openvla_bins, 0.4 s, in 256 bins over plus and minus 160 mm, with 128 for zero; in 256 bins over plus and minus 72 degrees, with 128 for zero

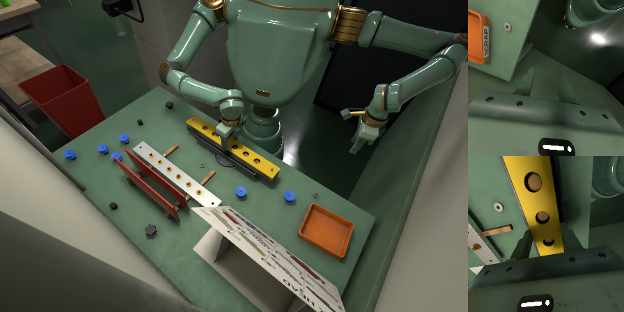R -16 -54 920, -3 58 82, 62 -63 47, 55. L 420 -38 810, -2 58 81, 39 -74 55, 42. Base. Camera 1657, 2 -58 -81

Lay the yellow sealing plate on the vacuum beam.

128 130 131 128 128 128 105 128 128 128 128 128 128 98 128 128 128
